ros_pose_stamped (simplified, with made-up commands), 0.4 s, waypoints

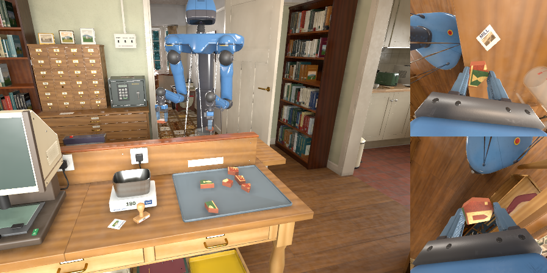R 266 -255 96, 0 0 -100, 16 99 0, 65. L 342 167 94, 4 0 -100, 96 27 4, 42. Base. Camera 2020 628 642, -90 -27 -34, -29 96 0
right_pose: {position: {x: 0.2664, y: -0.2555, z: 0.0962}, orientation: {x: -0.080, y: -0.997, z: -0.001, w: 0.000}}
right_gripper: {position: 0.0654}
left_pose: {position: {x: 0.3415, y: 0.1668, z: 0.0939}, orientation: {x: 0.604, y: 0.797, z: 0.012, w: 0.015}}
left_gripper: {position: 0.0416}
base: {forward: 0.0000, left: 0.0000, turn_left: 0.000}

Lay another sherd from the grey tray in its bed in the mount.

right_pose: {position: {x: 0.2665, y: -0.2559, z: 0.0963}, orientation: {x: -0.080, y: -0.997, z: -0.002, w: 0.000}}
right_gripper: {position: 0.0556}
left_pose: {position: {x: 0.4174, y: 0.0879, z: 0.0928}, orientation: {x: 0.808, y: 0.590, z: 0.011, w: 0.014}}
left_gripper: {position: 0.0317}
base: {forward: 0.0002, left: -0.0002, turn_left: 0.000}
